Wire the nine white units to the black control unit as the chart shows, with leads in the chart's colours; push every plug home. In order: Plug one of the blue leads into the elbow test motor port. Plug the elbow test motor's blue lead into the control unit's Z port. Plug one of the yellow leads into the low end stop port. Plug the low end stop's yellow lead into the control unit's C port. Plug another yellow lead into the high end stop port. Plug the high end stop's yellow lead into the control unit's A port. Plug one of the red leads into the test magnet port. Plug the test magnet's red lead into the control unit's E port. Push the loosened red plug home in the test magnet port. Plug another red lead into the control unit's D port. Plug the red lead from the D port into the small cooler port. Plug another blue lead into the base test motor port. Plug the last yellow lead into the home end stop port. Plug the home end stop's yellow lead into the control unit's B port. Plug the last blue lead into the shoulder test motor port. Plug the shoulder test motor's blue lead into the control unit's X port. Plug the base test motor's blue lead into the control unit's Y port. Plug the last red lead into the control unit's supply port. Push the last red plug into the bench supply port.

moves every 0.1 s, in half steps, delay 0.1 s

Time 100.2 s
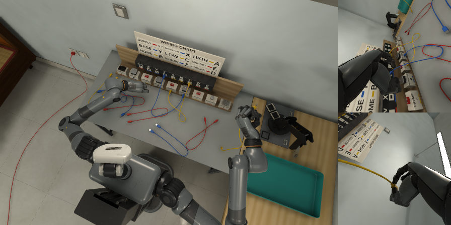C570 R581684323557503582421477556001t517532608i525554609m506545563r486543556e558724192 L456775392522584550403515519015t518476608i526432609m506457574r487460566e354767327

R435508548t502511495i499489492e522494526
R439508544t503513494i499487490e531514542
R437520546i499487491e536528549
R430542553t502511496i499489493e541538558
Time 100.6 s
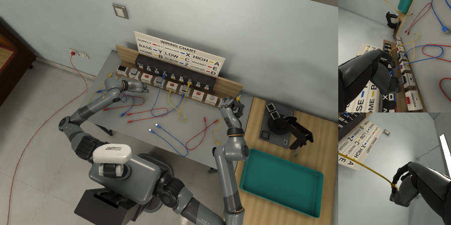C570 R567686333557504582421477556001t517532608i525554609m506545563r486543556e564725200 L456775391522584550403515519015t518476608i526432609m506457574r487460566e354767327

R425564556t502508497i499491494e536534563
R427586556500498498500e531526556
R434594551t503511495i499489492e524512549
R444588543t503513494i499487491e519494542
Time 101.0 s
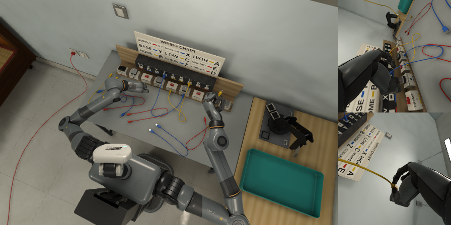C570 R552701345557503582421477556001t517532608i525554609m506545563r486543556e571730213 L456775392522584550403515519015t518476608i526432609m506457574r487460566e354767327

R451582538498498502500t503515494i499486490e517482542
R457592537493496505500t503516493i499485489e516492547
R463610540486494508500t504518491i499483487e519518554
R475622540480492513500e514538549
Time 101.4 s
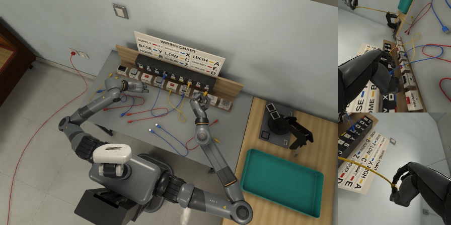C570 R542717352557505582420477556001t517532608i525554609m506545563r486543556e573728220 L456775391522584550403515519015t518476608i526432609m506457574r487460566e354767327

R490628535472490520500e508536536
R501628527468488523500
R506624523466488522500
R508620524466488520500
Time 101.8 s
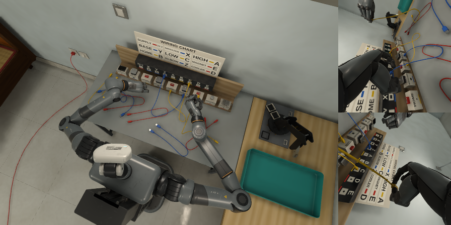C570 R539748361548530583420477555001t517532608i525554609m506545563r486543556e576737229 L456775392522584550403515519015t518476608i526432609m506457574r487460566e354768327

R508620526466488520500
R508618526464488518500
R508618526464488518500
R508618526464490518500
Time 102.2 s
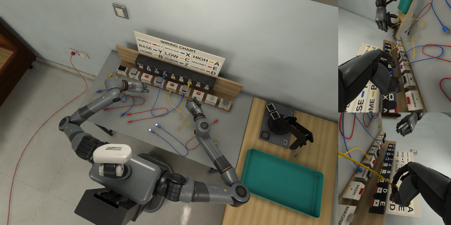C570 R540775366535556575418480553001t517532608i525554609m506545563r486543556e577738239 L456775392522584550403515519015t518476608i526432609m506457574r487460566e354768327

R508620526464490518500
R511616530465488516500
R514612537467490513500
R517594542476494510500
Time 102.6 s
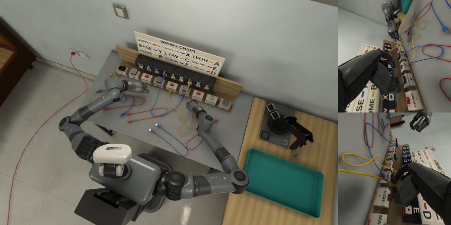C570 R542802373521577560416483551001t517532608i525554609m506545563r486543556e577734257 L456774391522584550403515519015t518476608i526432609m506457574r487460566e354768327

R516568546485496505500
R515542539491498503500
R512520526
R506510513t503516492i499484488
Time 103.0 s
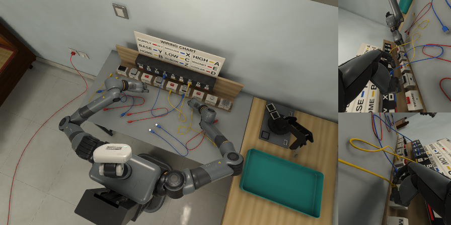C570 R545815381516583553415485551001t517532608i525554609m506545563r486543556e573733270 L456775392522584550403515519015t518476608i526432609m506457574r487460566e354768327

Rt503515493i499486490
R500500502t502510496i499490493m500500499
Rt502508497i499491494
R500500500
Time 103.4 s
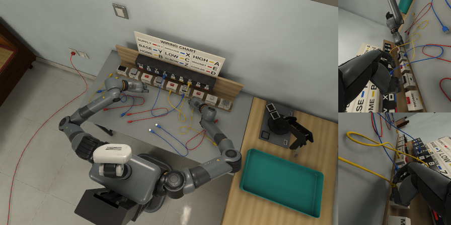C570 R545816383516584552415485551001t517532608i525554609m506545563r486543556e573734272 L456775391522584550403515519015t518476608i526432609m506457574r487460566e354768327

hold
R500504500500498500500
R502506500498496500500
R502508500
R502508502498498500500
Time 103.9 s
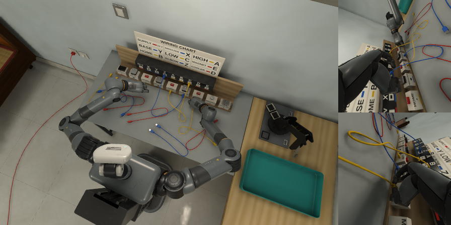C570 R546817383516584552414486550001t517532608i525554609m506545563r486543556e572733273 L456775391522584550403515519015t518476608i526432609m506457574r487460566e354768327

R501506504498498500500
R503500509
R502500511
R504500511
